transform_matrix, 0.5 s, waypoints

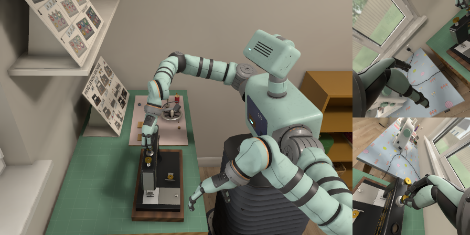R 539 33 271, 0 -1 -100, 55 83 -1, 6, tips 13 30 104, 20 49 106, 5 48 104. L 413 363 343, 0 0 -100, -100 0 0, 81, tips 13 10 103, 18 -89 104, 3 -90 105. Base. Camera 604 809 966, -16 -79 -59, -98 18 3
right matrix: -0.834 0.552 0.002 0.539 0.552 0.834 -0.009 0.033 -0.006 -0.007 -1.000 0.271; gripper: 0.006; thumb: 0.013 0.030 0.104; index: 0.020 0.049 0.106; middle: 0.005 0.048 0.104
left matrix: 0.001 -1.000 -0.004 0.413 -1.000 -0.001 -0.002 0.363 0.002 0.004 -1.000 0.343; gripper: 0.081; thumb: 0.013 0.010 0.103; index: 0.018 -0.089 0.104; middle: 0.003 -0.090 0.105
base: 0.000 0.000 0.000

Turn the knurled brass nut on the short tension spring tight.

right matrix: 0.129 0.992 -0.007 0.539 0.992 -0.129 -0.003 0.034 -0.004 -0.007 -1.000 0.267; gripper: 0.007; index: 0.019 0.048 0.105; middle: 0.006 0.050 0.106
left matrix: 0.001 -1.000 -0.004 0.413 -1.000 -0.001 -0.001 0.363 0.001 0.004 -1.000 0.343
